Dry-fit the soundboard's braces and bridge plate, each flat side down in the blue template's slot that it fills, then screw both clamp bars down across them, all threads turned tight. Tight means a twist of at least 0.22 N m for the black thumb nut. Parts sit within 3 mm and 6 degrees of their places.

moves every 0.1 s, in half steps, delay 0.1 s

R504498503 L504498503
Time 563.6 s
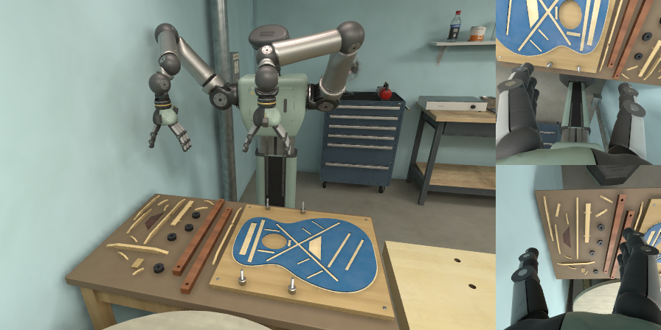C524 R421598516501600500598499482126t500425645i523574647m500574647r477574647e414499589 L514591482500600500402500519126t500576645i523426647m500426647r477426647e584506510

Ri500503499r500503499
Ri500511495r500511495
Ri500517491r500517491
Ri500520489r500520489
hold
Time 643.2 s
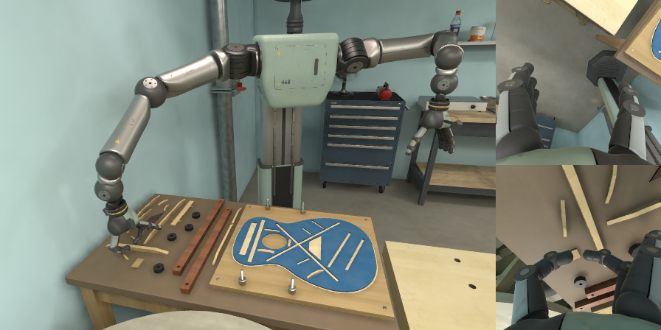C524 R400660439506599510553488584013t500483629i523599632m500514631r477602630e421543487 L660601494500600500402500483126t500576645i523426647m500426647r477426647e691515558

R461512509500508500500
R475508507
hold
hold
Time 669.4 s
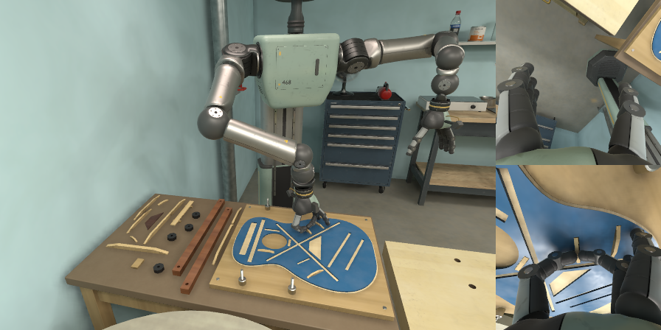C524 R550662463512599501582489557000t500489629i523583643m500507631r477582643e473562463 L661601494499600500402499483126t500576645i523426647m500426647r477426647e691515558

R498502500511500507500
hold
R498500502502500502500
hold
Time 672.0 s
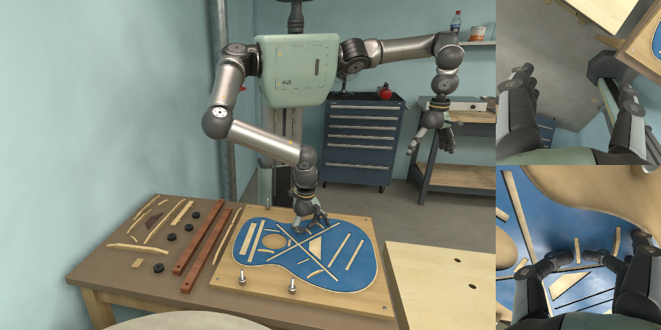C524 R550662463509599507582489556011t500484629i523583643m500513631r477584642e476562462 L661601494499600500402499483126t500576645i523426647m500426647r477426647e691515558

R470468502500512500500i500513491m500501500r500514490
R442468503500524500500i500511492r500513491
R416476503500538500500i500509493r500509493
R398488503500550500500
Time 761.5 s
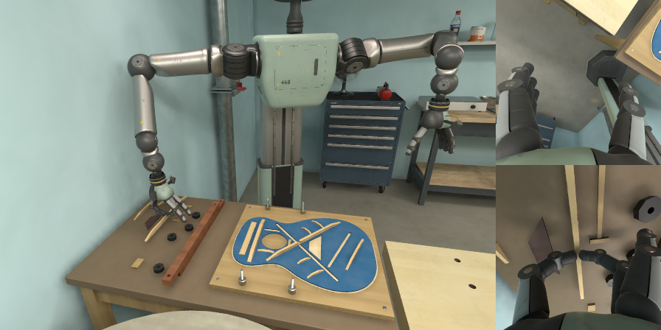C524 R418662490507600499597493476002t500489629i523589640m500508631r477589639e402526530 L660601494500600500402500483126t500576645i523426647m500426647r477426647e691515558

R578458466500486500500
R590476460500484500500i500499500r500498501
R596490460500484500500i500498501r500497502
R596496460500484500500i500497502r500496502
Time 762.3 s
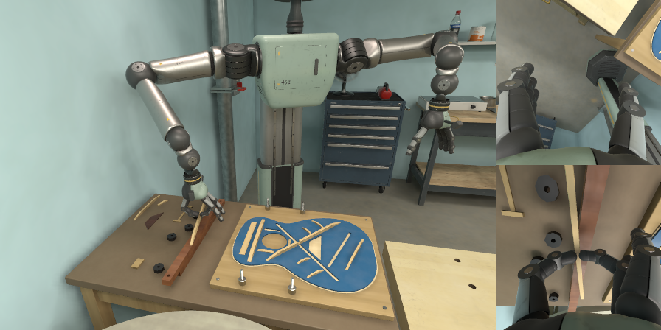C524 R456654473507600500600493499002t500489629i523583643m500508631r477582643e406532512 L660601494500600500402500483126t500576645i523426647m500426647r477426647e691515558

R596500460500484498500
R593500458500484498500
R594498460500484500500e559518412
R594498460500484500500e566518415
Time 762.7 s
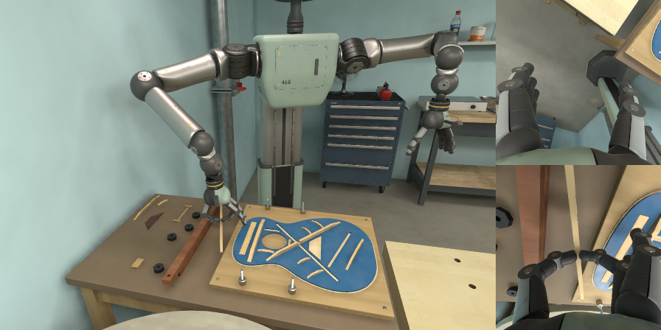C524 R476654464508600501599492511002t500489629i523583643m500508631r477582643e415538494 L660601494500600500402500483126t500576645i523426647m500426647r477426647e691515558

R595498458500484500500e571520421
R596498460500484500500e575518426
R594496460498484500500
R594498460500482500500
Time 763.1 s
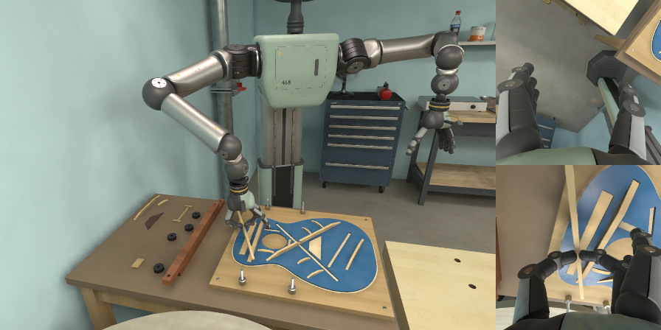C524 R500654454507600502597492525002t500489629i523583643m500508631r477582643e434542474 L661601494500600500402500483126t500576645i523426647m500426647r477426647e691515558

R592500460500484500500
R595498458500484498500
R594498460500484500500
R590500462498484500500
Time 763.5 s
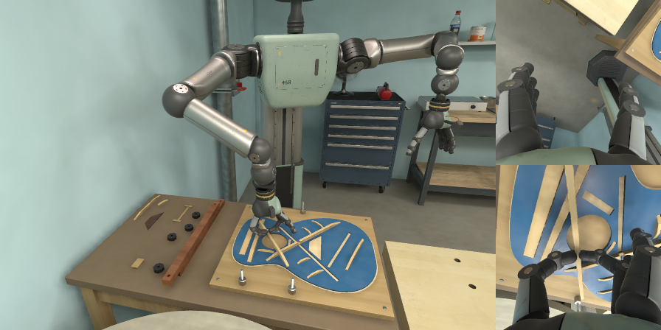C524 R517654446507600503593492535002t500489629i523583643m500508631r477582643e448545465 L661601494500600500402499483126t500576645i523426647m500426647r477426647e691515558

R582502465498486500500e591502466
R571504469500488500500
R559506472500488498500
R544510482500492498500
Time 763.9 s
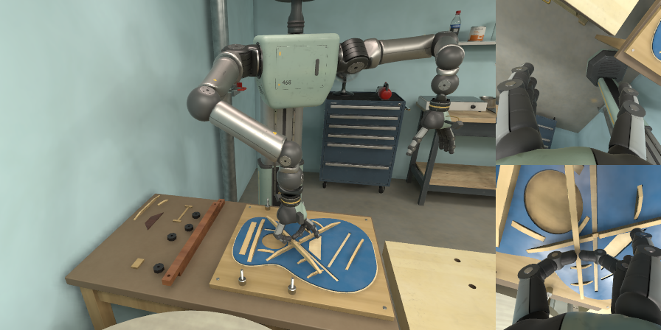C524 R536655438507600504589492545002t500489629i523583643m500508631r477582643e471546457 L661601494499600500402499483126t500576645i523426647m500426647r477426647e691515558

R531510488498494500500
R517506492
R506502497
hold
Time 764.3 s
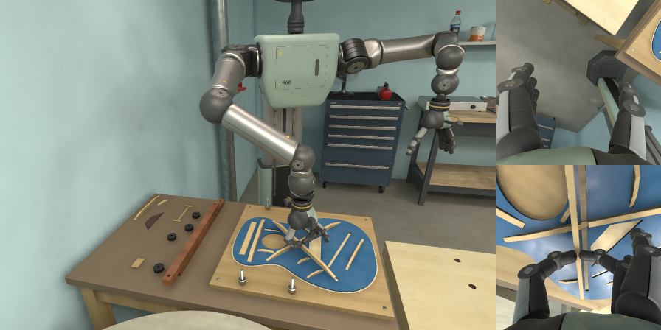C524 R541657436506600504588493548002t500489629i523583643m500508631r477582643e476548457 L661601494499600500402499483126t500576645i523426647m500426647r477426647e691515558

hold
hold
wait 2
R496498500
hold
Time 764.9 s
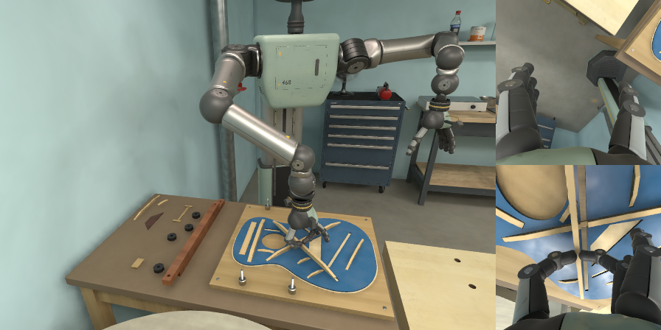C524 R541657436506600504588493548002t500489629i523583643m500508631r477582643e476548457 L661601494499600500402499483126t500576645i523426647m500426647r477426647e691515558

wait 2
R503500506
R507500507500500502500
R509498509502500504500
R509498509
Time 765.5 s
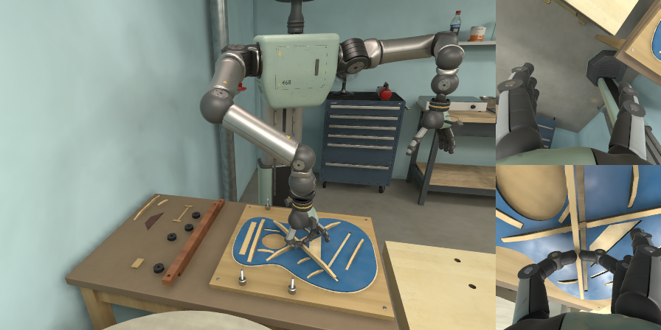C524 R542657437506600504588493548002t500489629i523583643m500508631r477582643e477548456 L661601494499600500402499483126t500576645i523426647m500426647r477426647e691515558

R509502507
R505508505
R501510504
R499510504
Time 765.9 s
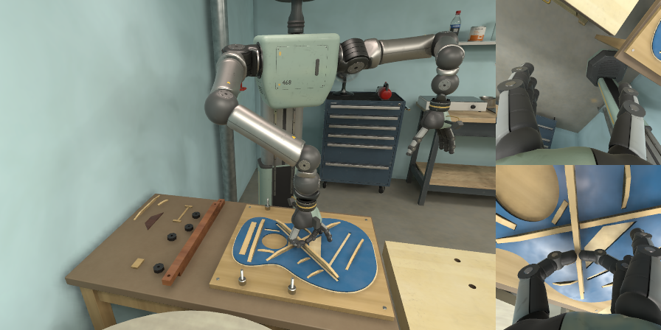C524 R544658438504600505588494548002t500489629i523583643m500508631r477582643e480549456 L661601494499600500402499483126t500576645i523426647m500426647r477426647e691515558

hold
hold
hold
R496504502
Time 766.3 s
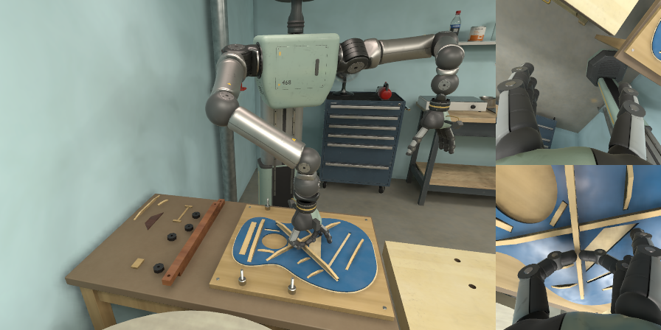C524 R544659438505600505588494548002t500489629i523583643m500508631r477582643e481550457 L661601494499600500402499483126t500576645i523426647m500426647r477426647e691515558

R496508501
hold
R498502502
R498502502
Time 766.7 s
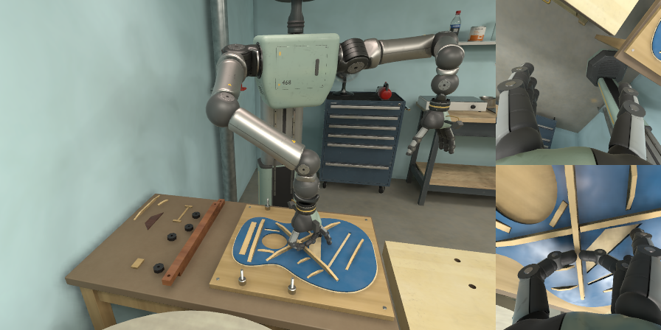C524 R544661438505600505588494548002t500489629i523583643m500508631r477582643e481550457 L661601494499600500402499483126t500576645i523426647m500426647r477426647e691515558

hold
hold
R498500500498500500500
hold
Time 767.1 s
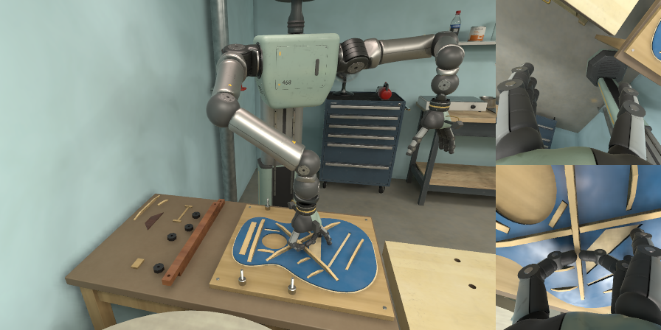C524 R544661438505600505588494548002t500489629i523583643m500508631r477582643e481551457 L661601494499600500402499483126t500576645i523426647m500426647r477426647e691515558

R498500502
hold
hold
hold
Rt500502499m500497499
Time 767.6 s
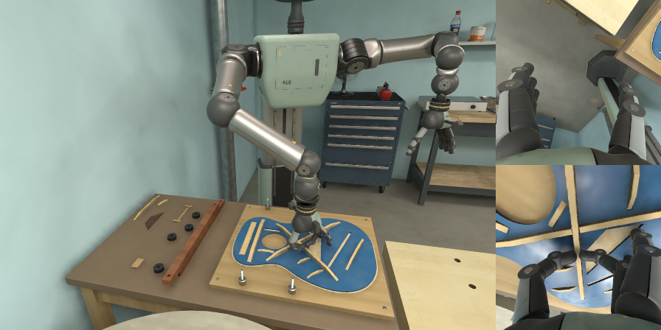C524 R544662438504600504588494548002t500489629i523583643m500508631r477582643e481551457 L661601494499600500402499483126t500576645i523426647m500426647r477426647e691515558

Rt500500499m500499500
Rt500499500m500501500
hold
Rt500498500m500502500
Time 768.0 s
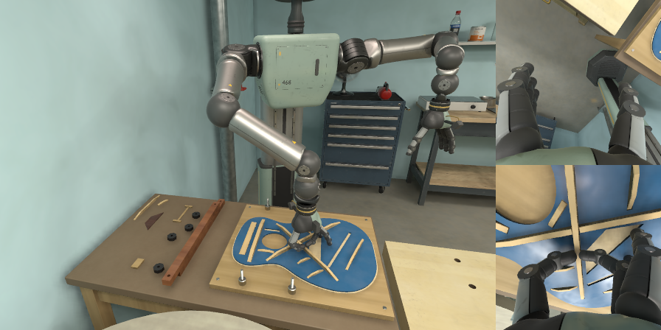C524 R544661438504600504588494548003t500488629i523583643m500509631r477582643e481551457 L661601494499600500402499483126t500576645i523426647m500426647r477426647e691515558

Rt500496500i500508495m500505500r500508495
Rt500496500i500513492m500505500r500514492
Ri500513491r500515490
Ri500511492r500512491
